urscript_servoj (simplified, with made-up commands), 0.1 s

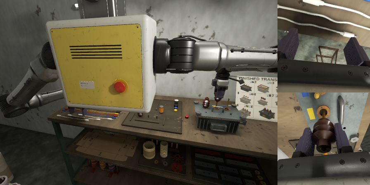R joints 77 79 -94 101 84 -74 -67, 436 -505 209, 0 0 -100, -100 1 0, 42. L joints -18 54 -3 115 49 -86 21, 311 441 61, 0 0 -100, 0 -100 0, 94. Torso joints 463. Base. Camera -451 -207 573, 90 22 -38, 22 -97 -4
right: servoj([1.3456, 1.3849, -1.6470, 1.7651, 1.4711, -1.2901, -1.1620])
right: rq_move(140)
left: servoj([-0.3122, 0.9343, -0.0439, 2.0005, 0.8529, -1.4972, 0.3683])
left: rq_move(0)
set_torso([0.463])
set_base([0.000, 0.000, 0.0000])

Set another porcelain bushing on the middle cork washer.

right: servoj([1.2955, 1.3625, -1.6618, 1.7359, 1.4516, -1.2287, -1.1618])
right: rq_move(167)
set_base([0.000, 0.000, 0.0002])
